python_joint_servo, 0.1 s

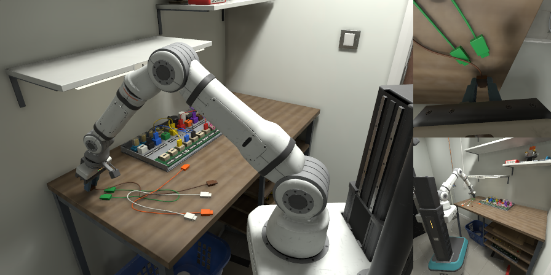R joints 24 45 91 -6 18 8, 687 -287 33, 38 -20 -90, 46 89 -1, 21. Torso joints 471. Base. Camera 268 553 651, 1 -88 -47, -100 1 -4
arm.servo_j([0.420, 0.791, 1.588, -0.096, 0.321, 0.142])
arm.gripper.move(0.021)
torso.move(0.471)
base.move(0.000, 0.000, 0.000)

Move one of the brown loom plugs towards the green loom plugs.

arm.servo_j([0.410, 0.803, 1.558, -0.071, 0.338, 0.103])
arm.gripper.move(0.000)
